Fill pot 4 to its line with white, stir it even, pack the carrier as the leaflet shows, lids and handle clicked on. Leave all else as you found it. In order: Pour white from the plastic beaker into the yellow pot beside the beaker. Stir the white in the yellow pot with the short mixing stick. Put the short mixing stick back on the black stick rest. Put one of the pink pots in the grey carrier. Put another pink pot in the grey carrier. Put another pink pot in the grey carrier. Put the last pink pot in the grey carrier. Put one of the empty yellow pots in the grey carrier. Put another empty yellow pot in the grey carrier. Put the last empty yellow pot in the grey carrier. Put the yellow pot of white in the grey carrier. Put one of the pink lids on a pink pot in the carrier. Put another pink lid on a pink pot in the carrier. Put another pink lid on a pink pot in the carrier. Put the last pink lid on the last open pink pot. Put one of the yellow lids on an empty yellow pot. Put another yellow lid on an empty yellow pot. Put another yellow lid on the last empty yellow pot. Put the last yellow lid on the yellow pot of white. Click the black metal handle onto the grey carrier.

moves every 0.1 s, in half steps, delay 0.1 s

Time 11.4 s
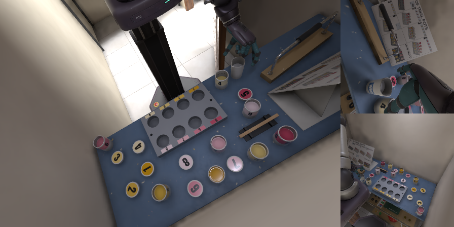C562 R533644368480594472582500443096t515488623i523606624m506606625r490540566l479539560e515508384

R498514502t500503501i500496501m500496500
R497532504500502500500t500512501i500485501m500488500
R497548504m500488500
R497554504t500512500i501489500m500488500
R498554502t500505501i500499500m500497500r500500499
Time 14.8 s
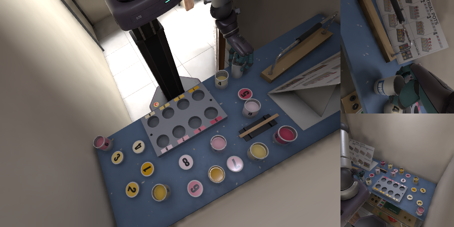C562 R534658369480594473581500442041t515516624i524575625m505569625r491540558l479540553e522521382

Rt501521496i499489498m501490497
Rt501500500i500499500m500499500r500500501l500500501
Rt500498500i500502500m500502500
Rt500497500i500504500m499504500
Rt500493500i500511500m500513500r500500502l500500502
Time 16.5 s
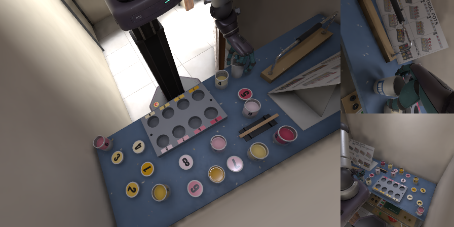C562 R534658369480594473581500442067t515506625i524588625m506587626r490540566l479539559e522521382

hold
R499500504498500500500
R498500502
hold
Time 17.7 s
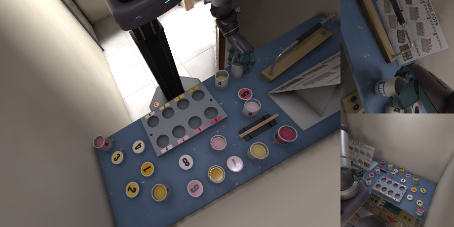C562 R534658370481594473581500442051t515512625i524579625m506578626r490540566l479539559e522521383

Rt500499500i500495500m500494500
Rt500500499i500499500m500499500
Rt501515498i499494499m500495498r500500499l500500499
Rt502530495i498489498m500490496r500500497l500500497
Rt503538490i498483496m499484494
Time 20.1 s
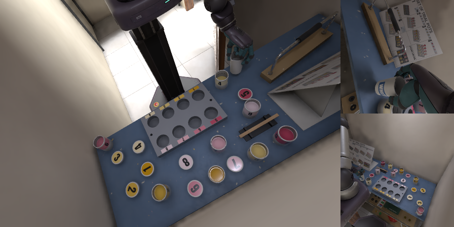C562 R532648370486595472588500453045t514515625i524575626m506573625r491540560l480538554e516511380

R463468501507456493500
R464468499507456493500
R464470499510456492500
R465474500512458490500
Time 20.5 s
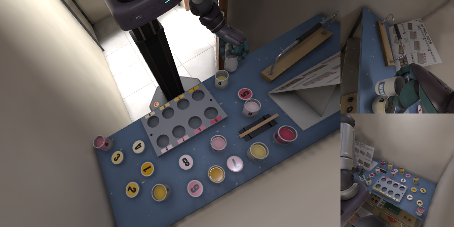C562 R526642369496596473597497477045t514515625i524575626m506573625r491540560l480538554e508507371

R466480496516462489500
R475494493525474484500
R481506491534488482500
R488516488538496479500
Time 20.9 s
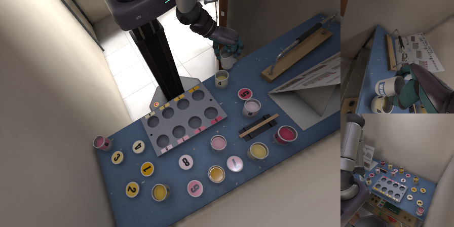C562 R522639369508598482600492499045t514515625i524575626m506573625r491540560l480538554e497504358

R490518486540500479500
R490516486542500479500
R490514486542500479500
R490514486542500479500
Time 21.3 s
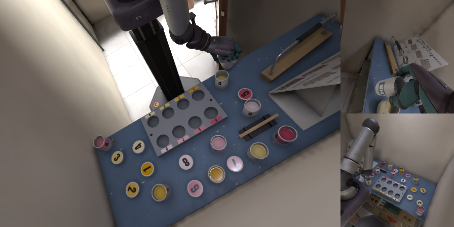C562 R521642368520598505598480497045t514514625i524575626m506573625r491540560l480538554e483512341

R490512488540500479500
R492512490540500481500
R491510492538500482500
R493508493531500485500
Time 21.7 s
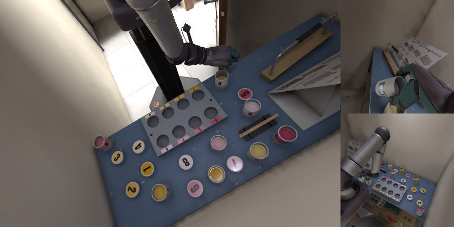C562 R520644366531591528595470491045t514514624i524575626m506573625r491540560l480538554e470522331

R495506495525500488500
hold
R496502501507500495500
hold
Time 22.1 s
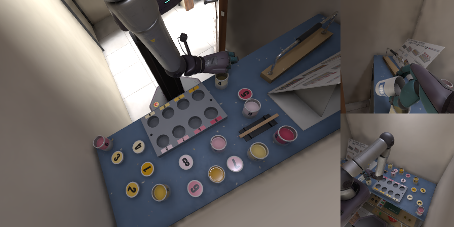C562 R519645366538582542593465486045t514514624i524575626m506573625r491540560l480538554e466529327

hold
hold
hold
hold
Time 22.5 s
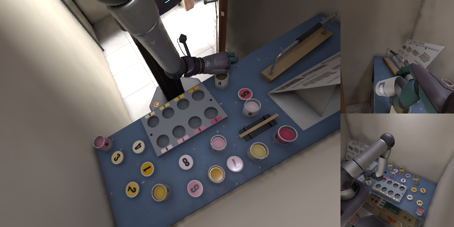C562 R519646366538582543592464486045t514514624i524575626m506573625r491540560l480538554e465530327

hold
hold
hold
hold
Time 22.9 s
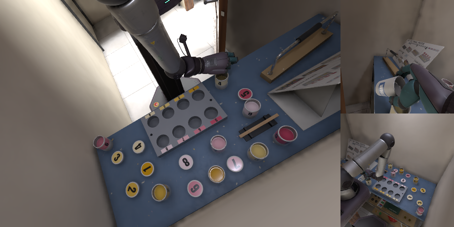C562 R519646366538582543592464486045t514514624i524575626m506573625r491540560l480538554e465530327

hold
hold
hold
hold
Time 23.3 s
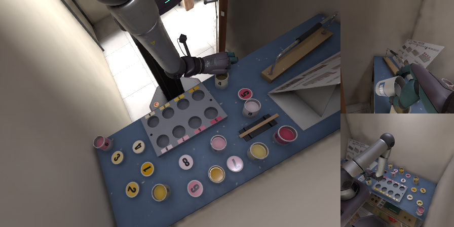C562 R519646366538582543592464486045t514514624i524575626m506573625r491540560l480538554e465530327

hold
hold
hold
hold
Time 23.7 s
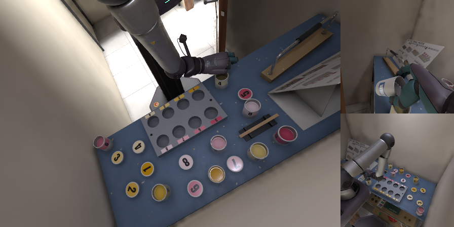C562 R519646366538582543592464486045t514514624i524575626m506573625r491540560l480538554e465530327

hold
hold
hold
hold
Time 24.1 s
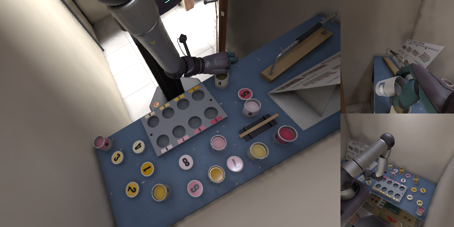C562 R519646366538582543592464486045t514514624i524575626m506573625r491540560l480538554e465530327

hold
hold
hold
hold
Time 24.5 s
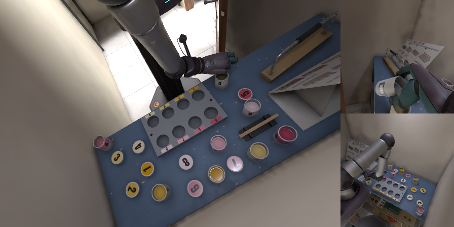C562 R519646366538582543592464486045t514514624i524575626m506573625r491540560l480538554e465530327

R500500502513498494500
R501504504524498490500
R498506502531498485500
R494506497531500483500
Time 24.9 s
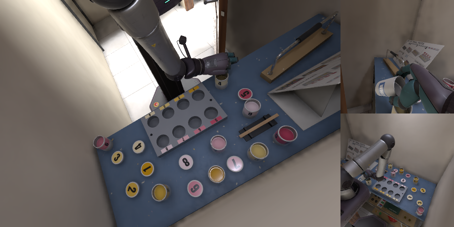C562 R520646366540578548591463484045t514514624i524575626m506573625r491540560l480538554e465532326

R493504495525500486500
R494502497518500493500
R498500500509500496500
hold
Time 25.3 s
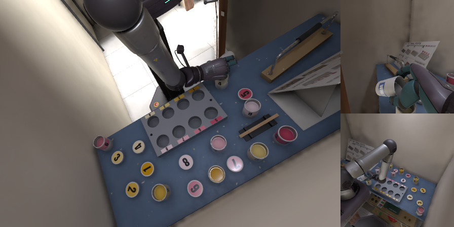C562 R519646366546566559588459478045t513514624i524575626m506573625r491540560l480538554e463540324

R498498502502500498500
R498498500504500499500
hold
R498498500504500499500
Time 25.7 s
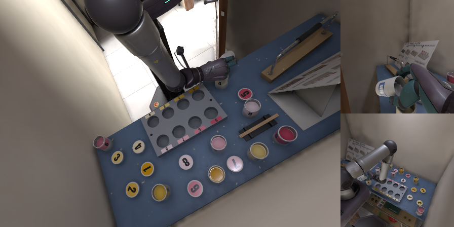C562 R519646366546565561588459477045t513514624i524575626m506573625r491540560l480538554e462541323

R498498500502500498500
R498500500502500498500
R498500500502500498500
R498500500502500498500
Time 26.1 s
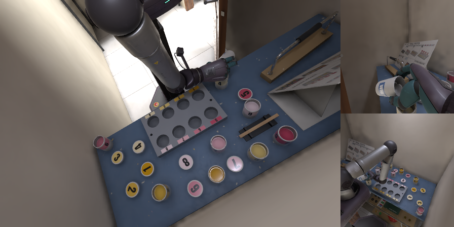C562 R519646366547563562588458476045t513514624i524575626m506573625r491540560l480538554e462542323

R498498502502500498500
R498498502502500498500
R498498502502500498500
R498498500502500498500
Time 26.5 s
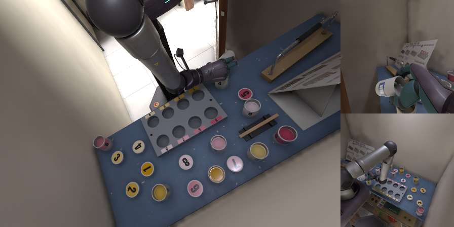C562 R519646366547562563587458476045t513514624i524575626m506573625r491540560l480538554e462543323

R498498502502500498500
hold
hold
hold
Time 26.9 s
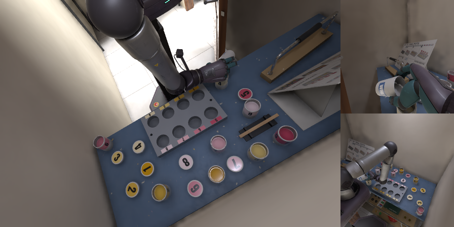C562 R519646366548561564587458475045t513514624i524575626m506573625r491540560l480538554e462543323

hold
hold
hold
hold
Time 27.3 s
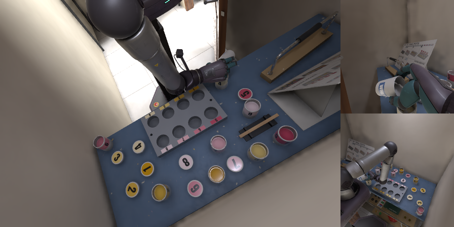C562 R519646366548561564587458475045t513514624i524575626m506573625r491540560l480538554e462543323

hold
hold
hold
hold
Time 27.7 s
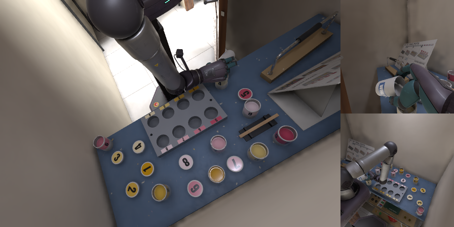C562 R519646366548561564587458475045t513514624i524575626m506573625r491540560l480538554e462543323

hold
R498500500502500498500
hold
R496500499502502498500
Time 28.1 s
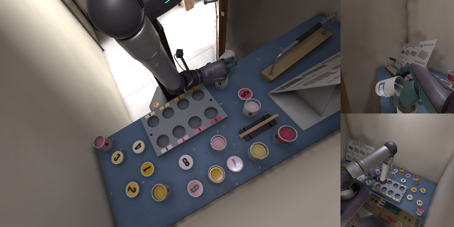C562 R519646366548560564587458475045t513514624i524575626m506573625r491540560l480538554e462544323

R498500500502502498500
hold
R498498500502500498500
R498498500502500498500
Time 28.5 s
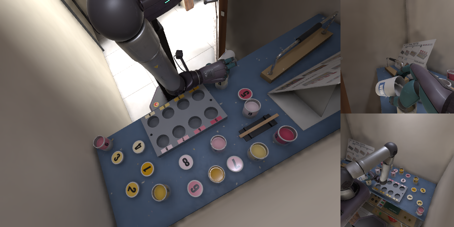C562 R519647365549559564587457474045t513514624i524575626m506573625r491540560l480538554e461545323

R498498500505500497500
hold
hold
R498500502502500498500
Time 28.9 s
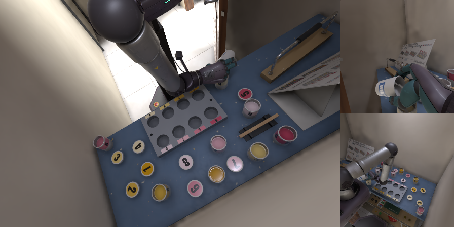C562 R519646365549557566586457473045t513514624i524575626m506573625r491540560l480538554e461546323

hold
R496500499504500499500
hold
R498498500504500499500
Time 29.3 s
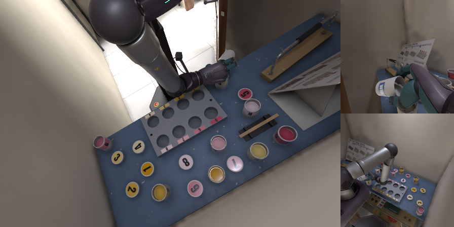C562 R519647365550556566586457472045t513514624i524575626m506573625r491540560l480538554e461546323

hold
R498498500502500498500
R498498500502500498500
R498498500503500496500
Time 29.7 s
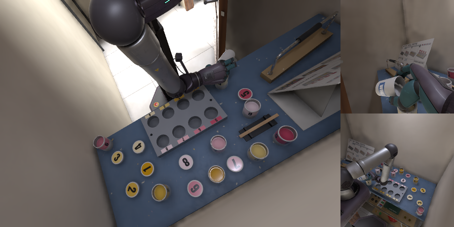C562 R519646365550554567585457471045t513514624i524575626m506573625r491540560l480538554e461547323

hold
R498498502502500498500
hold
hold
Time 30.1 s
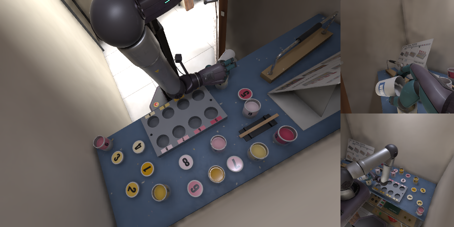C562 R519646365551553568585456471045t513514624i524575626m506573625r491540560l480538554e460548322

hold
hold
hold
hold
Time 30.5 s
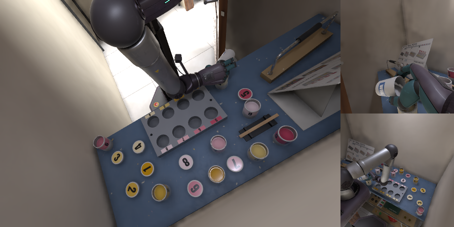C562 R519646365551553568585456471045t513514624i524575626m506573625r491540560l480538554e460548322

hold
hold
hold
hold
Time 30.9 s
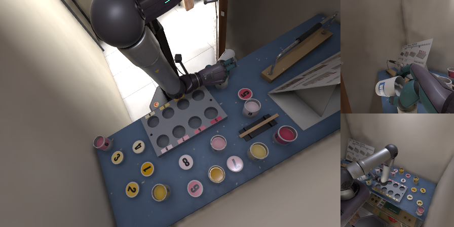C562 R519646365551553568585456471045t513514624i524575626m506573625r491540560l480538554e460548322

hold
hold
hold
hold
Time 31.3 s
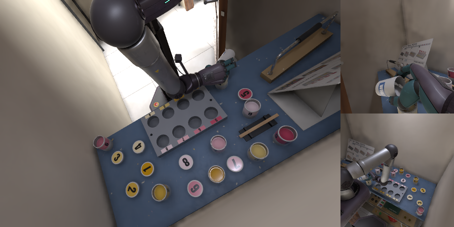C562 R519646365551553568585456471045t513514624i524575626m506573625r491540560l480538554e460548322

R498498500
R498498500502500498500
hold
R498498500504500499500
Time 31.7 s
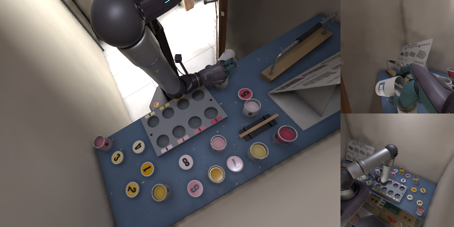C562 R519646365551552568585456471045t513514624i524575626m506573625r491540560l480538554e460548322

hold
R498498500502500498500
R498498502502500498500
hold
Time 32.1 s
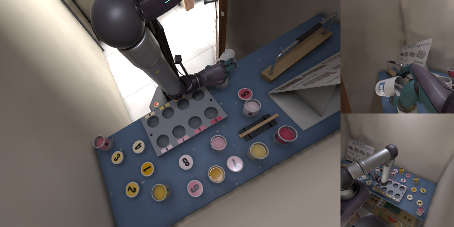C562 R519646365551551569585456470045t513514624i524575626m506573625r491540560l480538554e460549322

hold
hold
hold
hold
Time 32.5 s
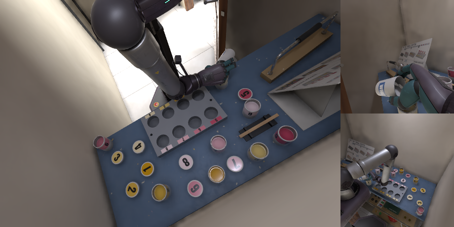C562 R519646365551550570584456469045t513514624i524575626m506573625r491540560l480538554e460549322

hold
hold
hold
hold
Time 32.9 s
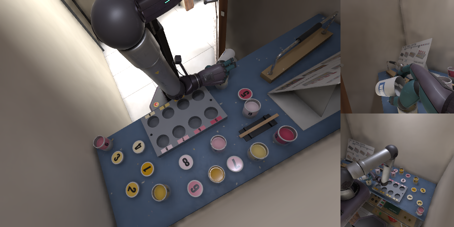C562 R519646365551550570584456469045t513514624i524575626m506573625r491540560l480538554e460549322

R501498504487500506500
R504498509473500513500
R506496513462500518500e511438508
R505494515460500521500
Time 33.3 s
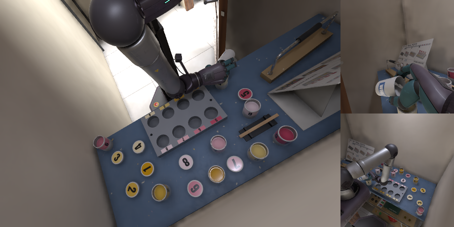C562 R519646365550556566586457472045t513514624i524575626m506573625r491540560l480538554e461546323

R503492515458500521500
R503490515460500519500
R500492510471500513500
R499496506
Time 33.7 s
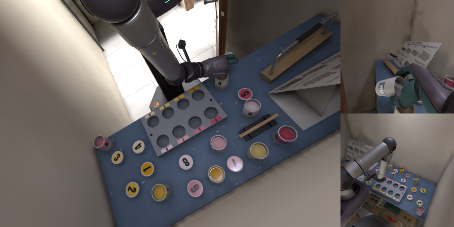C562 R520646367542576550591462482045t513514624i524575626m506573625r491540560l480538554e463535325

hold
hold
hold
hold
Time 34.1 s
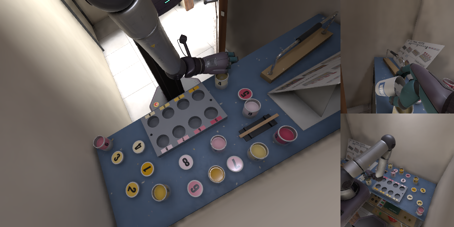C562 R520646367539580545592463484045t513514624i524575626m506573625r491540560l480538554e464532326

hold
hold
hold
hold
